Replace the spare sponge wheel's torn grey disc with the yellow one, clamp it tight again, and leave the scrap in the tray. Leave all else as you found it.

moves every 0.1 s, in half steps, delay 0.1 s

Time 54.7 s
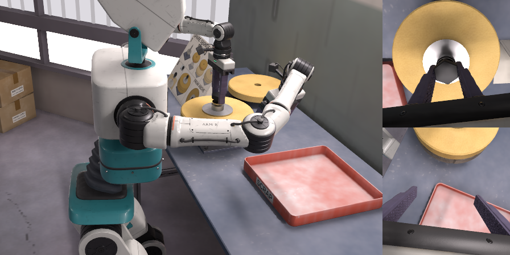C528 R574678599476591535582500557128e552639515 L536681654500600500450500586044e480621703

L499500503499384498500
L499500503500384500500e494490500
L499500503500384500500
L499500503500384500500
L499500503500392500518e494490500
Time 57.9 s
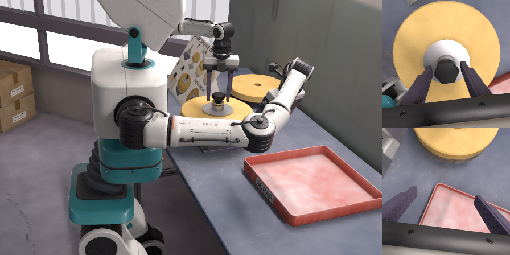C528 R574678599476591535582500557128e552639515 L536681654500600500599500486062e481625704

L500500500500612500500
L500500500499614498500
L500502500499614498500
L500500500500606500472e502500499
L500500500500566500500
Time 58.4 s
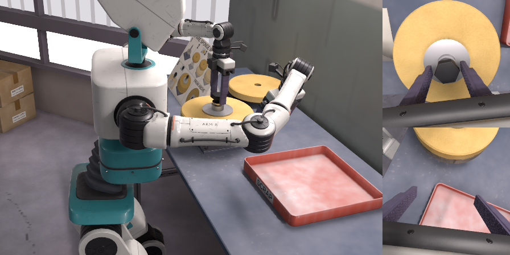C528 R574678600476591535582500557128e552639515 L536681654500600500534500406062e481627704

hold
L500500500500502500500
hold
hold
L499500503502492499500
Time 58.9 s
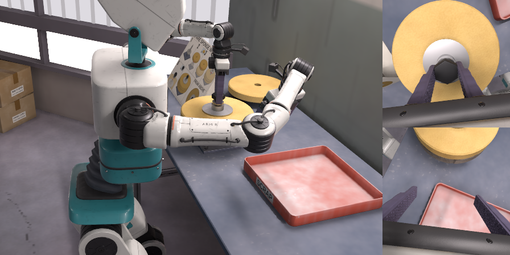C528 R574678599476591535582500557128e552639515 L536681654500600499505499400045e481627704

L499498503502450499500
L499498503500406500500
L499498503501388502500
L499498503501384502500e499488498
L499498503500384500500
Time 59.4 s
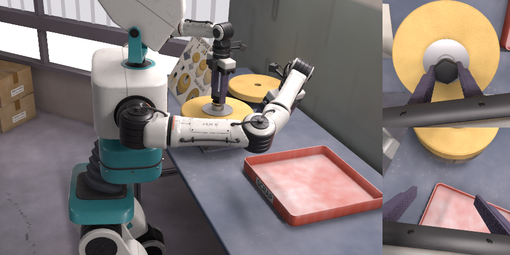C528 R574678599476591535582500557128e552639515 L536681654500600500559500419045e481627704

L499498503500384500500
L499496503500384500500
L499496503501382502500e499486498
L499496503501382502500
L499496503500384500500
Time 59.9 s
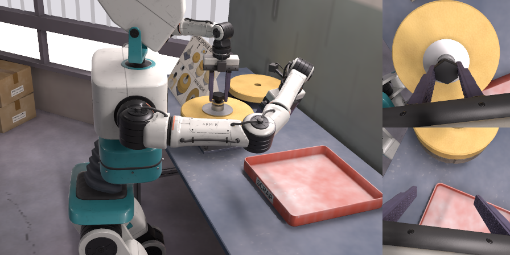C528 R574678600476591535582500557128e552639515 L536680654500600500599500515045e481624704

L499496503500384500500
L499496503500384500500e497490499
L499496503500384500500
L499494503500382500500
L499494503498382501500e499488496
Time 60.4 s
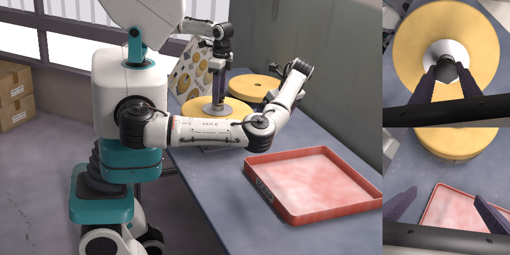C528 R574678599476591535582500557128e552639515 L536680654500600500532500595045e480622704

L499494503498384501500
L499494503500384500500
L499494503500384500500
L499494503500382500500e495486498
L499492503500382500500
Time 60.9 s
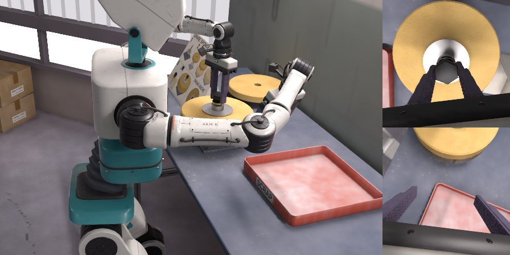C528 R574678599476591535582500557128e552639515 L536680654500600500430500572044e480621703

L499492503500384500500
L499492503500384500500
L499492503500382500500e497486497
L501498502500392500500e497484497
L501498502502434499500
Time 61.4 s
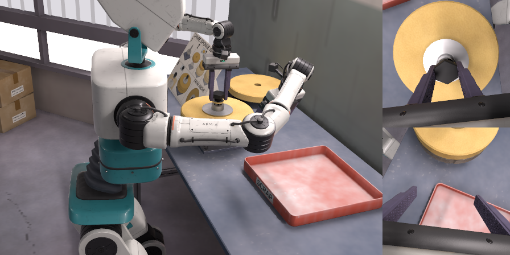C528 R574678600476591535582500557128e552639515 L536679654500600499405500469044e479618703

L500498500502478499500
hold
hold
L498478501
L495458504
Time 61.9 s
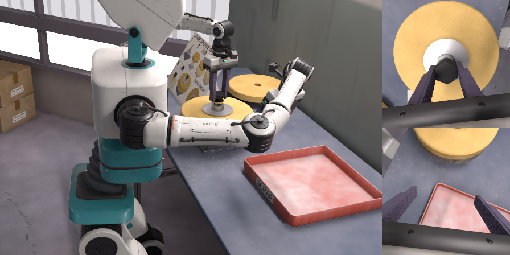C528 R574679600476591535582500557128e552639515 L536679654500600500418500443044e479617703

L479460522500506500500
L459478542500514500500
L440500561500520500500
L426520573501522502500
L423530576501524502500
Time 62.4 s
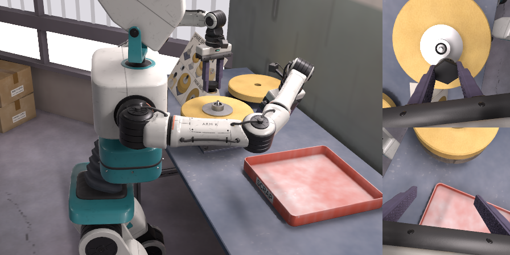C528 R574678600476591535582500557128e552639515 L528672663501600500413501451044e468620707

L423534576501526502500
L422538574501524502500
L426546573501522502500
L434562566501520502500e413570481
L441576558503518501500
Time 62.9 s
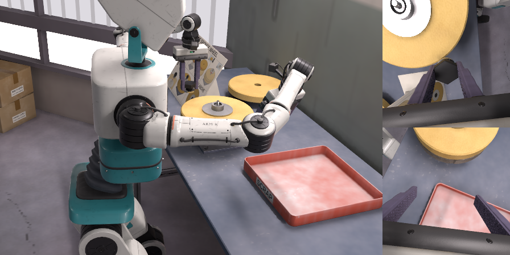C528 R574678600476591535582500557128e552639515 L506683683501600499404501472044e439640709

L447586551503518501500
L450588548501516502500e424528466
L457582543501514502500e438516469
L465574536502512499500e449514471
L477560524502508499500e468510480
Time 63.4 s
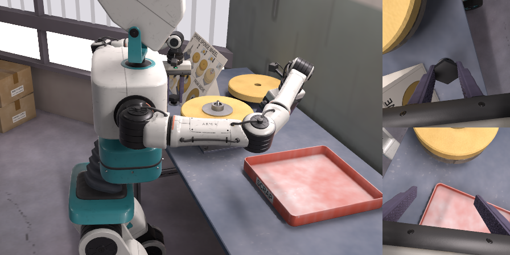C528 R574678600476591535582500557128e552639515 L492706697500600499401500488044e418652700

L486546514e485506489
L494538507
L499536503
L498534501
L500530500500502500525
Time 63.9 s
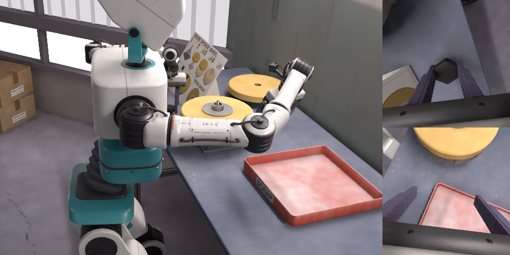C528 R574678600476591535582500557128e552639515 L488719701500600500400500491044e413653697

L500518500
L500506500500502500500
hold
hold
hold
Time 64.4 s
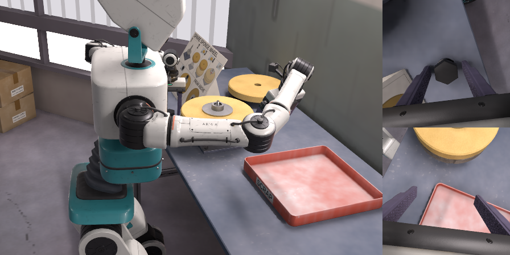C528 R574678600476591535582500557128e552639515 L488724701500600500400500493069e413653697

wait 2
R495504504497502499500 L500476500
R490508508497504497500 L500450500500502500540e499506498
R485510510494504496500 L506432498500514500540e508506503
R483516511492506497500 L514422497499532498540e520496511
R479518517492506497500 L524414495499558498540e532478521
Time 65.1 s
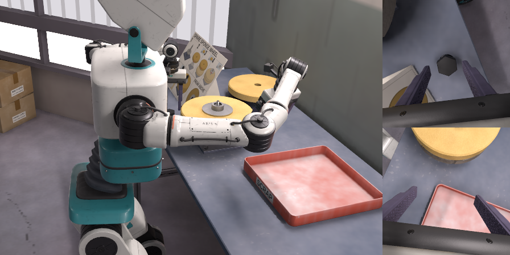C528 R571680601479592532584500554128e552639515 L489712701501600500400501501082e413653697

R473520519491508495500 L533408491497580499535e544466530
R471524520489510494500 L535410490498590501500e551462531
R468526522487510494500 L535418490499590498500e554464526
R467526524487510494500 L539424491499586498500
R467526524489510494500 L541428490499584498500
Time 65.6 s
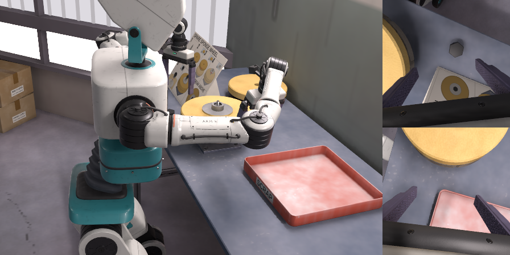C528 R563687607486596524588501547128e552639520 L498688699502600498429503570128e424646704

R467526524489510494500 L539444491499586496500
R467526524487510494500 L537460491499590496500
R468526522487510494500 L536468492499592496500
R471524520489510494500 L535470490498592494500
R475522519490508496500 L537468490500592494500
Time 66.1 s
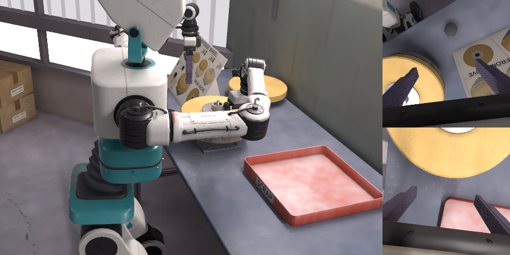C528 R554694613494599513593501537128e551638529 L508674696502600495507505600128e438639709

R480522515491506495500 L541464490501594493500
R486522512495504498500 L541466490501594493500
R487524512 L539478489499590492500
R492524512 L531530492500574494500
R496524510 L524582495502554495500
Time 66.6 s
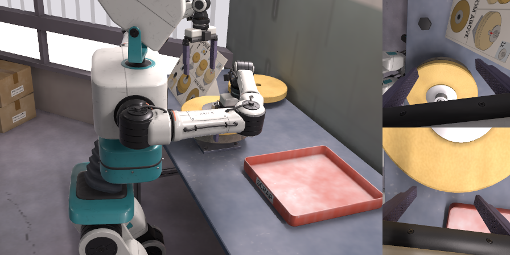C528 R549701617497600508594500533128e549639537 L519667693503600492581503558128e450633710

R496524510 L516602496500538496500
R497522508 L509598496499526496500
R498518505 L507582495501514497500
R499512503 L506568493501506497500
R501506502 L505562491
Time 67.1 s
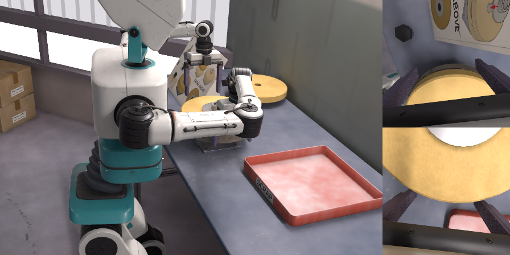C528 R549706619497600508594500534128e548643539 L523693692502600492594500533128e448637710

L504558490
L503550490
R498500501 L503538490
R496500506 L504522490
R494500513 L505506485
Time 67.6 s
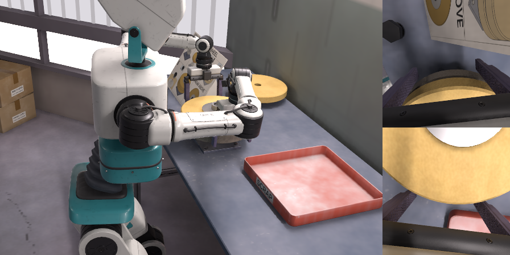C528 R548707620497600508594500533128e548643539 L524706689503600492594500533128e448638710

R494500517 L506500483
R496500517 L507500484
R498500512 L503500490
hold
R497500508
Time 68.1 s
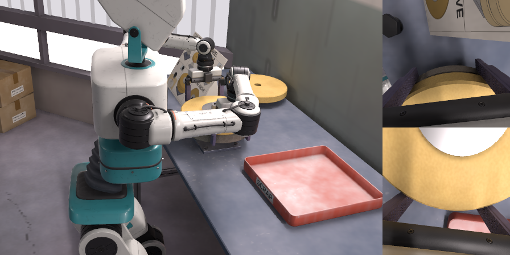C528 R548707622497600507594500534128e547643542 L525706686503600493594500533128e450638710

L502500495
R497500508
R496500510 L503500492
R493498516 L506498487
R494492517 L505492485
R492484518 L505484485
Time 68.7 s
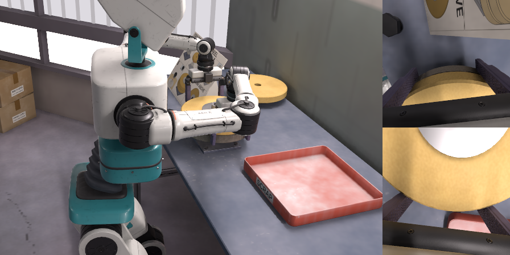C528 R548707622497600506594500534128e546642543 L525706686503600493594500534128e450638710

R492474518 L505474485
R490466519 L505468485
R490456519 L505460485
R492446518 L505450485
R490440519 L505444485
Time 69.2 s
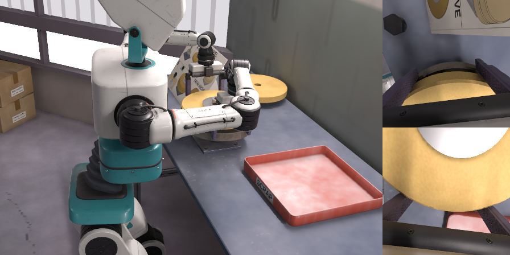C528 R548700622498600506594500534128e546639544 L525699686502600493594500534128e451637710

R490442519 L505446485
R490452517 L505454485
R490464517 L504466483
R490478517 L506480483
hold
